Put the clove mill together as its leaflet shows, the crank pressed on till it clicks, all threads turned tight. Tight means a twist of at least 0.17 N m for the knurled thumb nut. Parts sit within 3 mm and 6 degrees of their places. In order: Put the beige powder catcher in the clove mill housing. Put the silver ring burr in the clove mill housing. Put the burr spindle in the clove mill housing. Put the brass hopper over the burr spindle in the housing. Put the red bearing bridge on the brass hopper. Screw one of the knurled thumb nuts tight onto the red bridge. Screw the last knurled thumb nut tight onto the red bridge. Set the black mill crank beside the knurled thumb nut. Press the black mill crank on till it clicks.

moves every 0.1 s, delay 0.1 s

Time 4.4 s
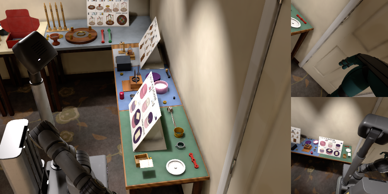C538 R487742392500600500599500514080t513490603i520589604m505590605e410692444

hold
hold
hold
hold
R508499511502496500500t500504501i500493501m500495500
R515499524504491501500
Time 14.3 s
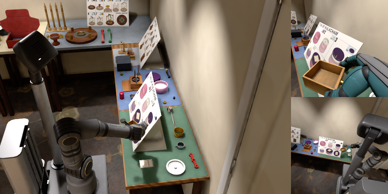C538 R492759519460579546576500565052t513508604i520572605m505572605e431689444

B500501500
B499506500
B497513500
Rt501531493m500484497 B494520500
R500500501 B493527500
B491534500
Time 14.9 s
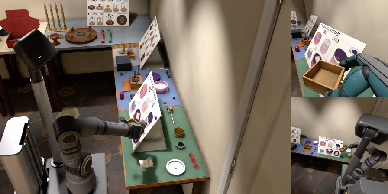C538 R489759524460579546576500565052t513508604i520572605m505572605e428689451

B490540500
B488546500
B487551500
B486556501
B485561501
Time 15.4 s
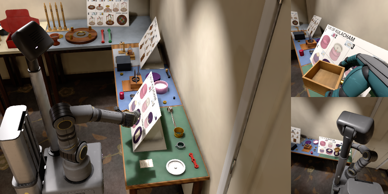C538 R480759546460579546576500565052t512508604i520572605m505572605e418689474

B484565500
B483568500
B482571500
B481573500
B481574500
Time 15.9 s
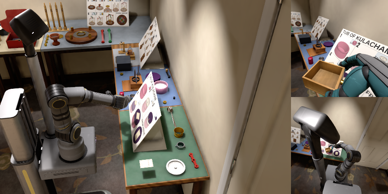C538 R468759575460579546576500565052t512508604i520572605m505572605e407689501

B481574500
B482574500
B482573501
B482572501
B482570500
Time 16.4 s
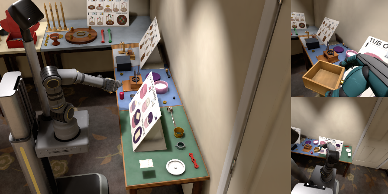C538 R452759616460579546576500565052t512508604i520572605m505572605e389689544

B483567500
B484564500
Rt503531493 B485559500
B486555500
B487549500
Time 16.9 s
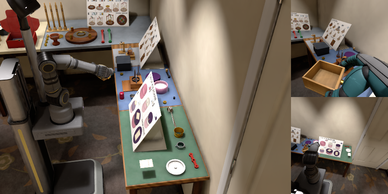C538 R438759647460579546576500565052t512508604i520572605m505572605e377689575

B489544500
B491538500
B492532501
B494524500
B495517500
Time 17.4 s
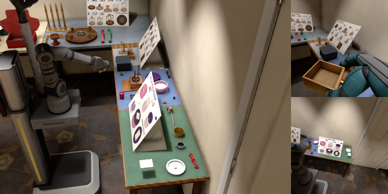C538 R430759667460579546576500565052t513508604i520572605m505572605e369689593

B497511500
hold
hold
hold
hold
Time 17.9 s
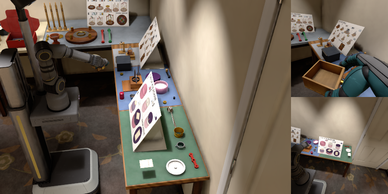C538 R429759670460579546576500565052t513508604i520572605m505572605e368689595

hold
R504500503500505500500
R507500508500510500500
R509501513500517500500
R509502517500521500500
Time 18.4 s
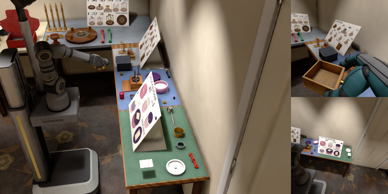C538 R431759673465579550582500557052t513508604i520572605m505572605e368689595

R509503519500523500500
R508505520500523500500
R508508520500523500500
R507509519501523500500
R506509515501519500500
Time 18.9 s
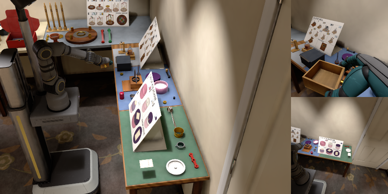C538 R435762682484579559597501525052t513508604i520572605m505572605e367688600

R505507511500515500500
R505506507500512500500
R505506506500511500500e492499523
R504506506500510500500e491500523
R504507506500510500500t504531493e490501525
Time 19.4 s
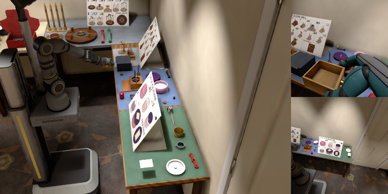C538 R437765685496579561600501506052t513508604i520572605m505572605e365687607

R504507505500510500500e490502524
R504507505500510500500e490503523
R504508505500510500500e490503523
R505510505500513500500e489505529
R507515506500517500500e489508536
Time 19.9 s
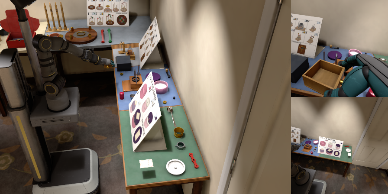C538 R440769688507579561599501488052t514508604i520572605m505572605e360688620

R509520506500521501500e495510537
R509523505500523501500e499512537
R509523503500524501500t501531493
R509523502500524501500
R509522501500523501500
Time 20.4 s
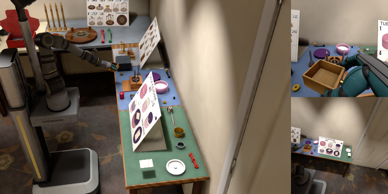C538 R444778690527579555589501455052t514508604i520572605m505572605e359694637

R510522500500523501500
R510522499500523501500
R510522498500524500500
R510522498500524500500t500531493
R510521497500524500500
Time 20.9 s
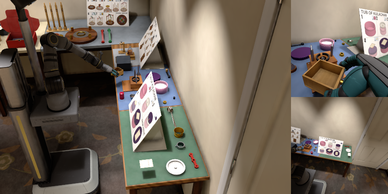C538 R449788690544579542567502426052t514508604i520572605m505572605e361702651

R510521497500523501500
R510521496500523501500
R510520496500522501500
R510520496500521500500
R508521496501517500500
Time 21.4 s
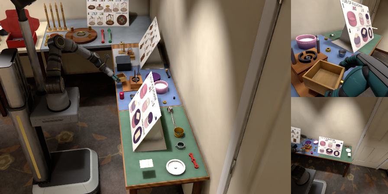C538 R454797688555580524537502407052t513508604i520572605m505572605e368713662

R507523496501512500500
R504518498
R502509499500503500500
hold
hold
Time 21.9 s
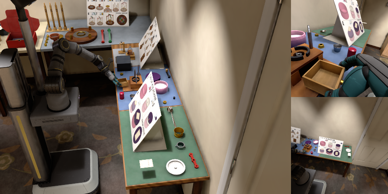C538 R456804687558579518526502404052t513508604i520572605m505572605e371719666

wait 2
R501500499
R502501499
R504502498
R505503498
R506503498
R506503498500501501500
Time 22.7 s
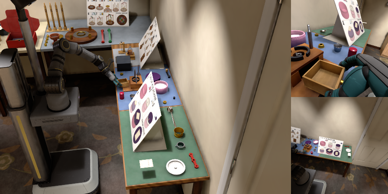C538 R457805687558579518526502404052t513508604i520572605m505572605e371720666

R506503498
R507502498
R507500499
R507499499
R506499497
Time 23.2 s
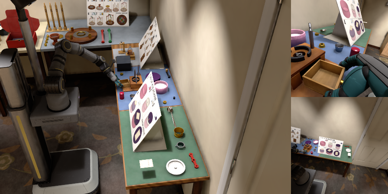C538 R460806686558580517526503403052t513508604i520572605m505572605e374721667

R505500495
R505500495
R506500497
R506499500500501500500
R507499501500502500500
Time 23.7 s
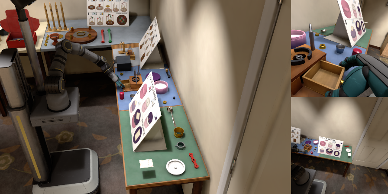C538 R462806685558580517525503403052t512508604i520572605m505572605e375722667

R507499502500503500500
R506500503500504499500
R506500504500504499500
R506500504500504499500
R506500503500504499500
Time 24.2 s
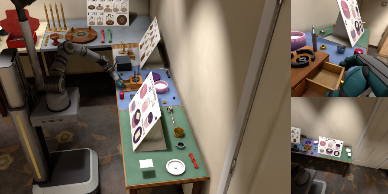C538 R465806687559579514520502402052t512508604i520572605m505572605e378725668

R506500503500504499500
R506500503
R506500503500503500500t504531494i498485499
R506500503500503500500
R506500503501503499500
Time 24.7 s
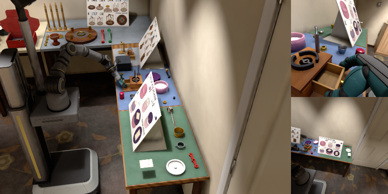C538 R467806688560579510515501401052t513508604i519572605m505572605e381728669

R506499502501503499500
R505499501
hold
hold
hold
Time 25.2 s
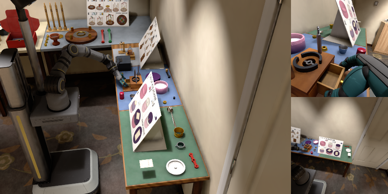C538 R469806689561578509512502401052t514508604i519572605m505572605e383730669

Rt501524496i499488499m500488498
R500499500501501500500t500508500i500496500m500496500
R500499500500501500500t500499500i500501500m500501500
R500499500500500500500t500499500i500501500m500501500
R501500499499499500500t500499500i500502500m500501500
R499500499t500498500i500502500m500502500
R489500497t500494500i500505500m500505500
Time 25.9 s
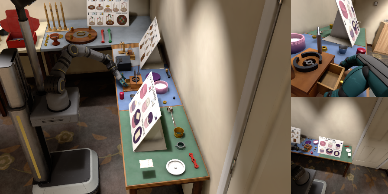C538 R469806689562578509512501401058t513505604i519575605m505575605e383730669

R477500496t500493500i500506500m500507500
R469500497t500496500i501503500m500504500
R469500501i501499500m500499500
R476500512m500498500
R487500522t499501500i500499500
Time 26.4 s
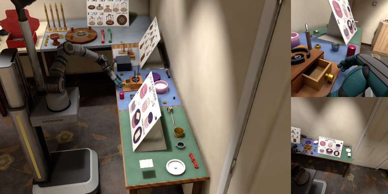C538 R458806689562578509512502401067t513499604i520579605m505579605e376726669

R501500524
R513500519
R522500511
R525500506
R524500504
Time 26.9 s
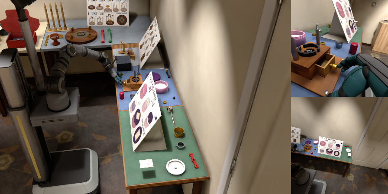C538 R462807697561578508512501401067t512500604i520580605m505579605e381733670

R520500503
R513500501
Ri501496500
R502499500501499500500
Ri501496501
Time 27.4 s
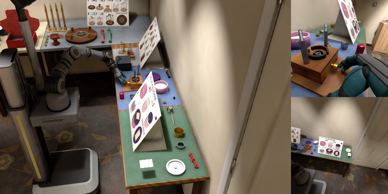C538 R467807698561578508511501401067t512500604i519581605m505579605e384736670

Ri501495501
R500499500t500503500i501495501m500497500
R492493498500499500500t500506501i501494501
R483484494500498500500t501520500i500488501m500491499
R476472486499494501500t502533496i499481501m500485498
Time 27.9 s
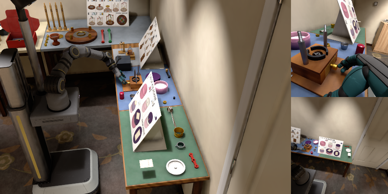C538 R465804698561578509513502401055t513507605i520575606m505574605e382732670

R475462477498490502500t502532493i499482499m500484497
R476457471498486504500t499484500i501507499m500507501
R478454469498485504500
R479454468497484504500i501512500
R479454468497484504500
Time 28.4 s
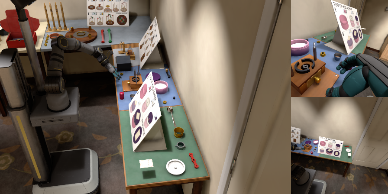C538 R455788688556581518530501405052t513509605i520574605m505574605e371712661

R479454468497484504500
R479454468497485504500
R480455469497485504500
R481458471498486504500
R484464475498488503500
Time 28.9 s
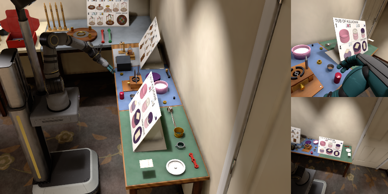C538 R444766674544585528554500416060t512503605i520575606m505576605e368689625

R488472480498491502500
R494483488499495501500
hold
hold
hold
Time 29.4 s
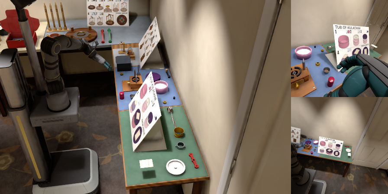C538 R440759669540586531561500421060t512503605i520575606m505576605e375688608

R501499499
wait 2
R502501499499499500500
R504503498498499500500
R507507497497498499500e501500505
R510510495495497498500e500500507
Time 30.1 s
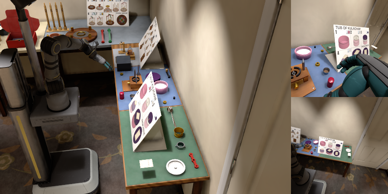C538 R441760668540587530562498422060t512503605i520575606m505576605e375688609

R514513493493495497500e499500510
R517515490491493497500
R520515487490492496500
R522514483489491495500
R524511480487490494500e487500517
